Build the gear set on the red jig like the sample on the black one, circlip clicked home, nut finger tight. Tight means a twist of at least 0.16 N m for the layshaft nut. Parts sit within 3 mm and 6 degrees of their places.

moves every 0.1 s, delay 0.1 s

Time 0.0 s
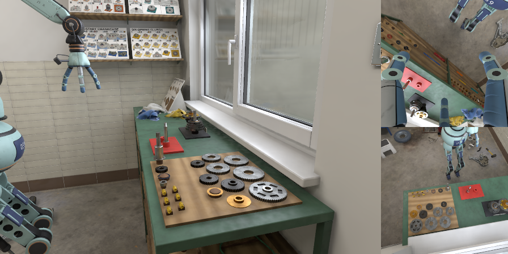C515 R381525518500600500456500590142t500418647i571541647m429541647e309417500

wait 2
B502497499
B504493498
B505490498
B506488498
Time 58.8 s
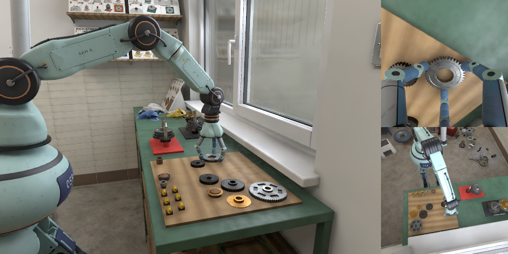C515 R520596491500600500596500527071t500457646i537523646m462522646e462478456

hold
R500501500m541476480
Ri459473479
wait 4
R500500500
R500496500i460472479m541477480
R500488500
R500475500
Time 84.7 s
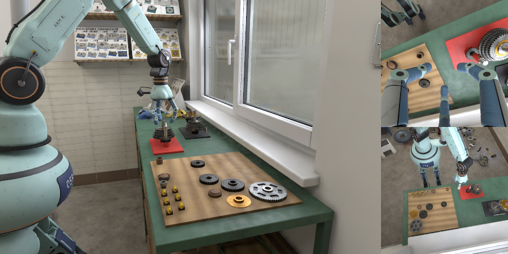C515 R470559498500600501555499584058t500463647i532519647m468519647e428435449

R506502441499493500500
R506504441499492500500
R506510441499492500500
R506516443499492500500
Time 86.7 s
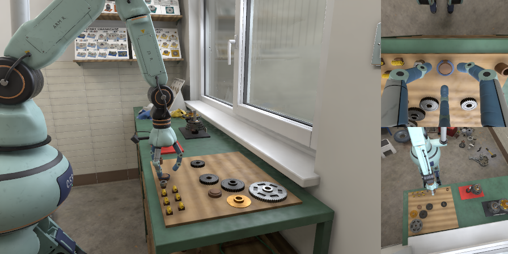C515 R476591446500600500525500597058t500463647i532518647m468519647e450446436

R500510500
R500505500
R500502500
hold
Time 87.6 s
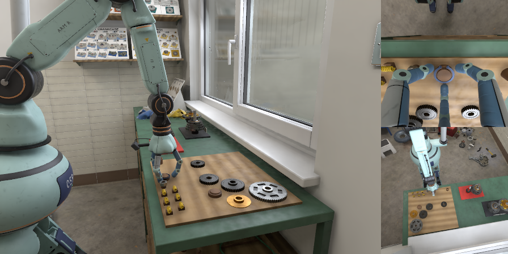C515 R476595446500600500525500597047t500469647i527516647m472516647e452449437

Rt500506500i495497500m505498500
Rt500506500i495497500m505497500
Rt500501500i499499500m502499500
Rt500504498i494496498m505497498
Rt500509496i489493495m511494495
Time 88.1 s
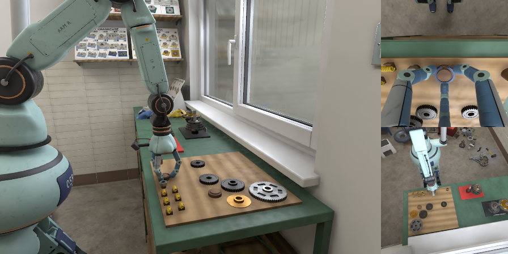C515 R476595446500600500525500597040t500473647i524514647m475515647e452449437

Rt500512495i485491493m514491493
Ri485492493m514492494
hold
Ri485493494
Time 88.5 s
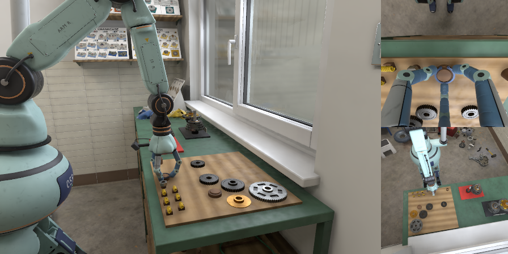C515 R476595446500600500525500597037t500475646i523513647m476513646e452449437

R500499500
R500494500
R500487500
R500475502
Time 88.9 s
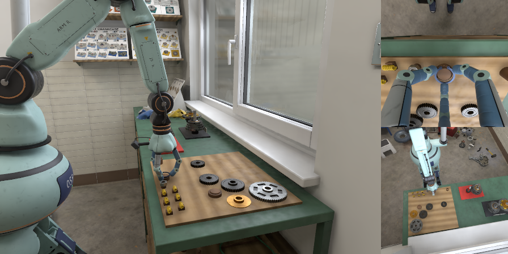C515 R476593446500600500525500597037t500475646i523513646m476513646e451448437

R499464505
R498454514
R497450525
R496456538
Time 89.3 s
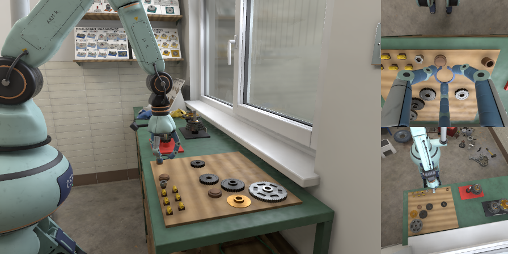C515 R475573452500600500525500597037t500475646i523513646m476513646e436434434

R496466549
R496476556
R495484560
R494492561
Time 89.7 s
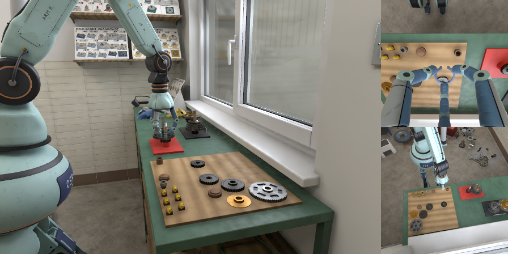C515 R472561476500600499525500597037t500475646i523513646m476513646e429431441

R494497562
R494499562
R494500562
R495500563
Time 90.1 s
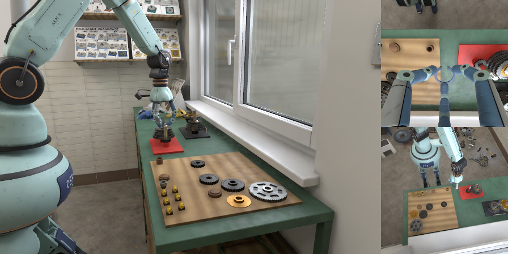C515 R469560502500600499525501597037t500475646i523513646m476513646e429437454

R495500563i485493494m514494495
R494501562
R494501562
R494500560
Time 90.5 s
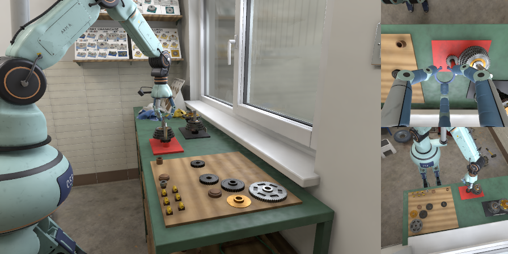C515 R466560529500600499525501597037t500475646i523513646m476514646e429448469

R495500555
R496501542
R498501529
R499500514
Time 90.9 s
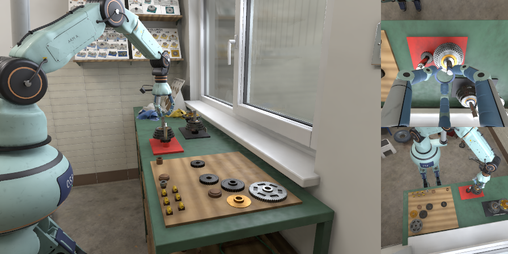C515 R464561549500600499525501597037t500475646i523513646m476514646e428459479

R500500504
hold
R500500500
R500501500
R499509499
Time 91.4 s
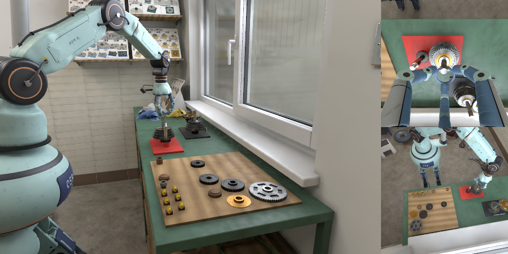C515 R464561550500600500525500597037t500475646i523513646m476514646e428459480

R499519498500501500500
R500526499500502500500
R501527500500502500500
R500525500500502500500
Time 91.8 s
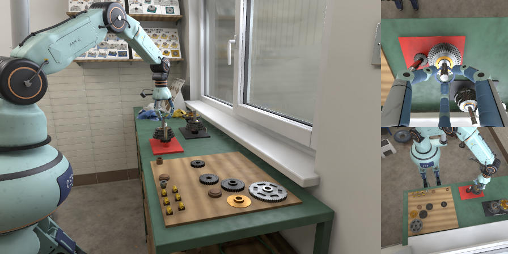C515 R463569549500600500527500596037t500475646i523513646m476514646e429464482

R500520500
R500513500
R500508500t500510497i485494494m515493494
hold
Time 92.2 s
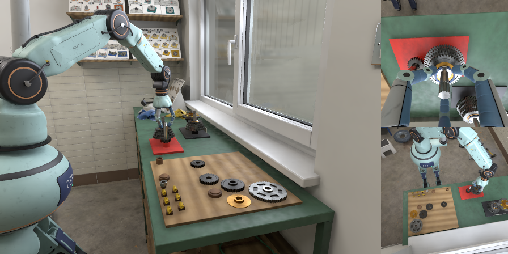C515 R463577549500600500528500596037t500475646i523513646m476514646e430467484

hold
hold
R500501499
R500502499
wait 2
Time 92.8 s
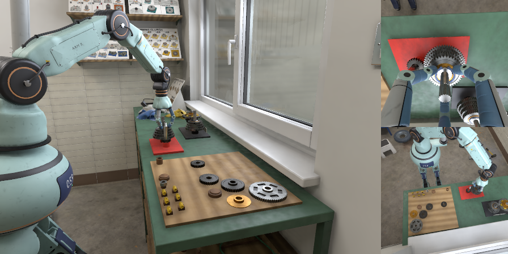C515 R463577549500600500528500596039t500475646i524515646m475515646e430467484

hold
Rt500505498i492497497m507497497
Rt500501500i499500500m501500500
Rt500498500i502501500m498501500
Rt500495500i504502500m497502500
R500501499
R500500500
R501497501m498501500
R501495502
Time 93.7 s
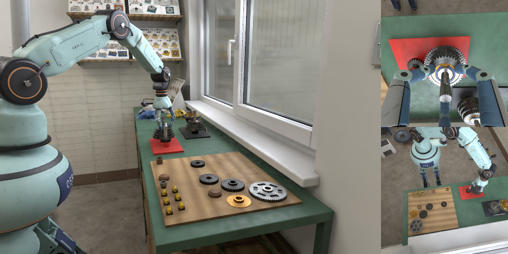C515 R463577549500600500528500596046t500470646i527516646m473516646e430467484

R500495501t500499500m500499500
hold
Rt500499500
hold
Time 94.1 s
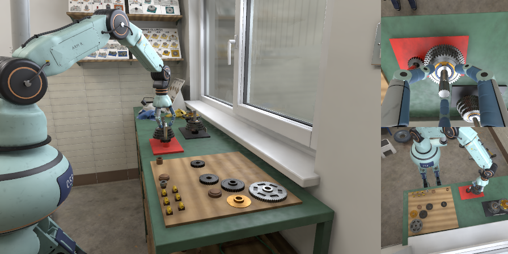C515 R463576549500600500528500596046t500469646i527516646m473516646e430466483

Rt500499500
hold
Rt500504500i497497500m504498500
R500499500m508495500
Rt500504500i496498500m503498500
Rt500504500i496498500m504498500
Rt500504500i496498500m503499500
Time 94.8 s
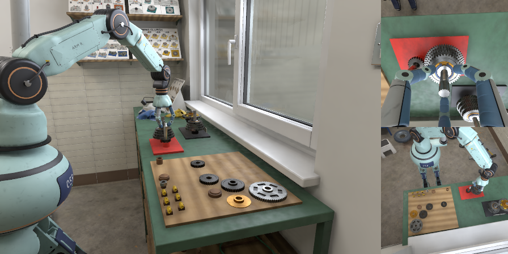C515 R463575549500600500528500596038t500473646i524514646m478513646e430466483

Rt500504500i496498500
Rt500507498i491495497m509495497
R500502500t500501500i499499500m501499500
R500503500t500506498i492495497m508495497
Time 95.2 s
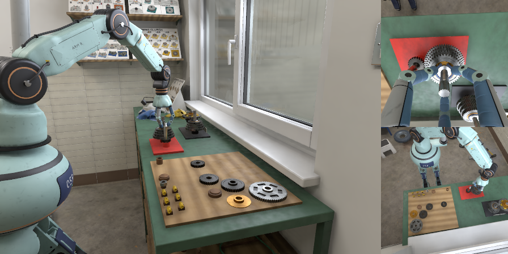C515 R463575549500600500528500596024t500479645i517510645m483510645e430466483

R501504500t500498502i503501502m497502502
R501504500t500498501
R500505500i505503502m495503502
R500506500t500497501i505504503m495503502
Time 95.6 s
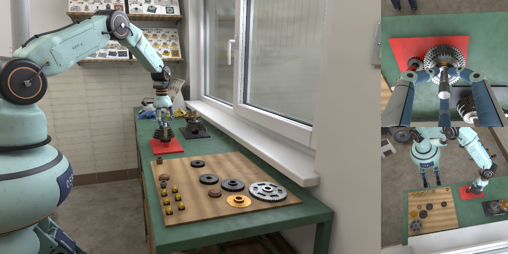C515 R464576549500600500528500596021t500479646i515508645m484509645e430467484

R500506500i506504503m494503502
Rt500497501i507505504
R500502500i509506504m493504502
R500499500m493504503
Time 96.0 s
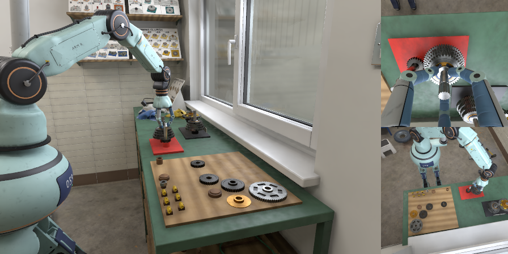C515 R463576549500600500528500596023t500478646i515509644m483509645e430467484

R500498500
R500498500t500501500
Ri498499499m502499499
Ri497498499
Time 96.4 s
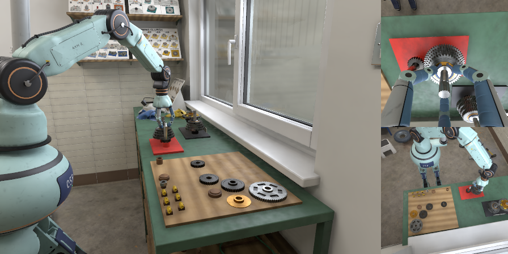C515 R464576549500600500528500596035t500477647i523514648m477513648e430466483

Ri496498499m503498499
hold
R500498500t500494500i504502500m496502500
R500487500t500482500i515508500m485509500
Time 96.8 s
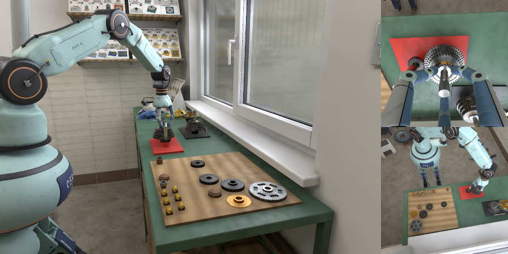C515 R464575549500600500528500596031t500476647i520512647m480512647e430466483

R500475499
R503466494
R507465485
R516475470500497500500
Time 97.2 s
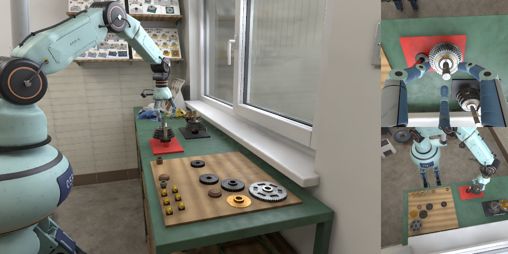C515 R465562546500600500528500596064t500460647i534520647m466520647e429458478

R524490456500494500500
R528498449500492500500
R529499446499490500500
R529500446499490500500
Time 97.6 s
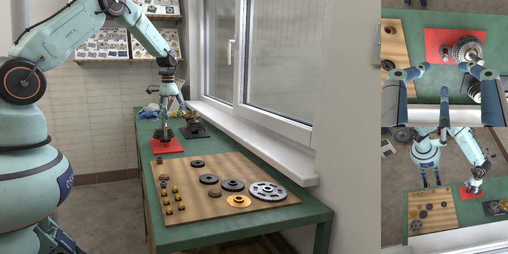C515 R476559528500600501519499598065t500459647i535520647m465520647e432451469

R529500446499490500500
R529501445499490500500
R529503446499490500500
R529509447499490500500
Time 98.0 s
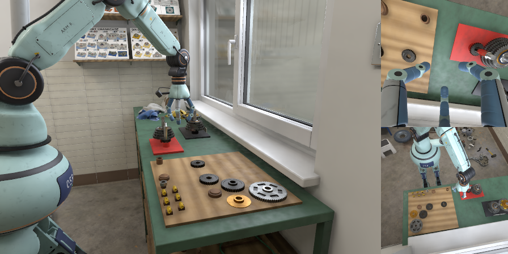C515 R491560502500600500501500600065t500459647i535520647m465520647e439445454

R528515449500491500500
R526526452500491500500
R523535458499490499500
R517544469499491499500
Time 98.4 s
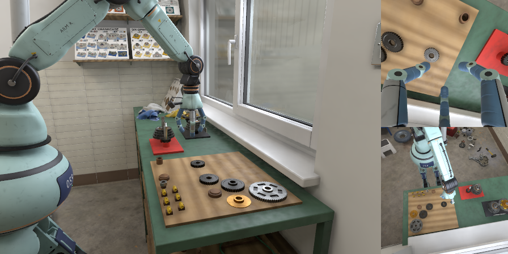C515 R502571481499600500486499599065t500459647i535520647m465520647e448449447

R511548480499492499500
R506540490500495499500
R502529496
R500515499500497500500
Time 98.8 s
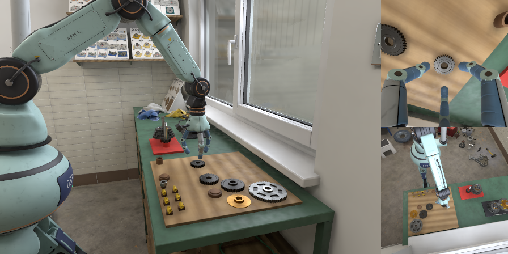C515 R506588475500600500479500598065t500459647i535520647m465520647e456459448

R500505500500495500500
R500500500500496499500
hold
hold
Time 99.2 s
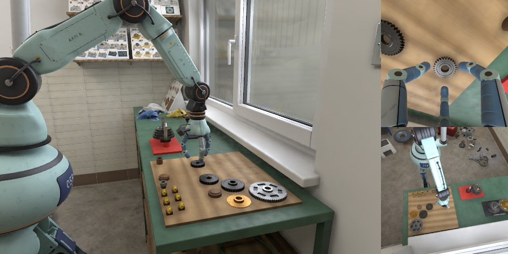C515 R506589475500600500473500596065t500459647i535520647m465520647e456460448

hold
R500509501
R500518501
R500517501
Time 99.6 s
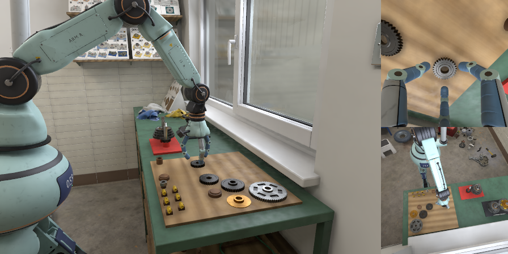C515 R506593475500600500473500596065t500459647i535520647m465520647e457462449

R501512501
R500506500
hold
hold
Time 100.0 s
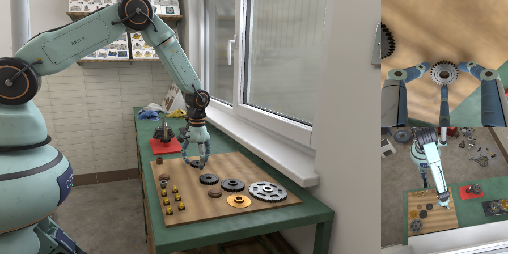C515 R506596476500600500473500596064t500459647i534520647m465520647e458464449

Ri501500500
Rt500506500i496497500m505497500
R500502500
Rt500506500
Rt500506500i496497500m505497500
Rt500506500i496497500m505497500
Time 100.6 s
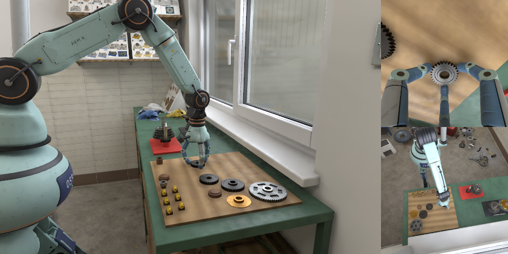C515 R506596475500600500473500596056t500464647i532518647m469518647e458464449

Ri496498500
Rt500505499i496498499m504498499
Rt500510496i489494496m511494495
Rt500515494i482490493m517490492
Rt500516494i481489492m518489492
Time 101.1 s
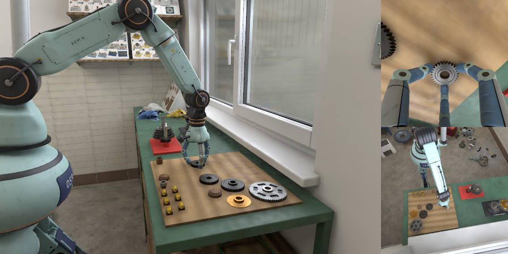C515 R506596475500600500473500596049t500467647i529517646m473516646e458464450

R500501500500500500500t500515495i482489493m517490493
R501496500
R500488501
R499473502
